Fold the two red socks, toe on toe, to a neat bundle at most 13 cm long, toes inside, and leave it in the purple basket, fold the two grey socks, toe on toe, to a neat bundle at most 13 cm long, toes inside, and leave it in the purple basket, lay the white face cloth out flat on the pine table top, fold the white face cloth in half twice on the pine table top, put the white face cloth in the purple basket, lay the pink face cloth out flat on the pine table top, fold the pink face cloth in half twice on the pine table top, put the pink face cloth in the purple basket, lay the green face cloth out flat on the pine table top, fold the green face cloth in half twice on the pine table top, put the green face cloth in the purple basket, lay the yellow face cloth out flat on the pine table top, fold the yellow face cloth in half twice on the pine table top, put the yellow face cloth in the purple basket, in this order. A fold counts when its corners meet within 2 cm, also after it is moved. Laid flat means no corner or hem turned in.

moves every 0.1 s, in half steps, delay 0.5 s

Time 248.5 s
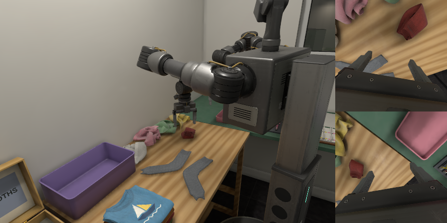C522 R576624579500600500596500528100e627532603 L519635528500600499597500524101e480537491

R514494507 L512510542500536500500
R512496504 L509508534500532500500
L505504520502520500500
hold
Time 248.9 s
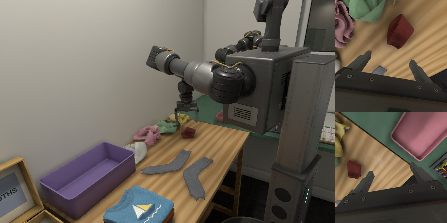C522 R581623581500600500596500528100e632531604 L522638541500600499600500500105e489539500

hold
L498500500500500500500
L500500500
hold
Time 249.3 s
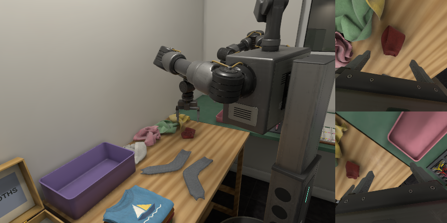C522 R584622582500600500596500528100e636531604 L525640550500600499597500476110e497540505

L502514502500500500497
L500542510
L499570516500502500496
L499584520
